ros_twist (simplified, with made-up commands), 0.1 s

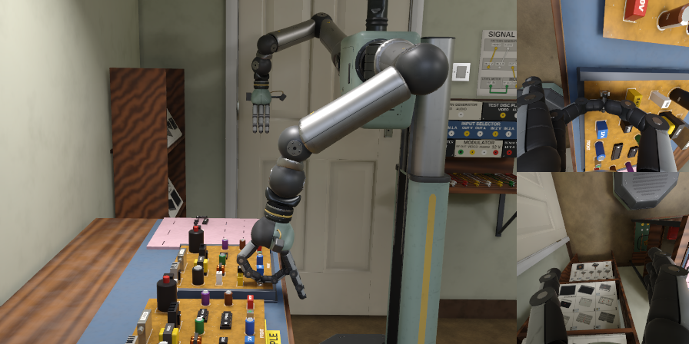R 390 -395 1023, 0 0 -100, 0 100 0, 126, tips 0 -75 145, 23 74 147, 0 74 147, -23 74 147. L 395 550 788, 22 0 -98, 97 0 22, 0, tips 0 11 128, 23 -91 139, 0 -6 130, -23 -91 139. Base. Camera 410 1599 1237, -1 -98 -19, -100 0 1

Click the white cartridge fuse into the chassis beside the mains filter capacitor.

right_twist: {linear: {x: 0.000, y: 0.000, z: 0.000}, angular: {x: 0.00, y: 0.00, z: 0.00}}
right_gripper: {position: 0.126}
right_thumb: {thumb_x: 0.000, thumb_y: 0.000, thumb_z: 0.000}
right_index: {index_x: 0.000, index_y: 0.000, index_z: 0.000}
right_middle: {middle_x: 0.000, middle_y: 0.000, middle_z: 0.000}
right_ring: {ring_x: 0.000, ring_y: 0.000, ring_z: 0.000}
left_twist: {linear: {x: 0.000, y: 0.001, z: 0.017}, angular: {x: 0.00, y: 0.00, z: 0.00}}
left_gripper: {position: 0.000}
left_thumb: {thumb_x: 0.000, thumb_y: 0.000, thumb_z: 0.000}
left_index: {index_x: 0.000, index_y: 0.000, index_z: 0.000}
left_middle: {middle_x: 0.000, middle_y: 0.000, middle_z: 0.000}
left_ring: {ring_x: 0.000, ring_y: 0.000, ring_z: 0.000}
cmd_vel: {linear: {x: 0.000, y: 0.000}, angular: {z: 0.00}}
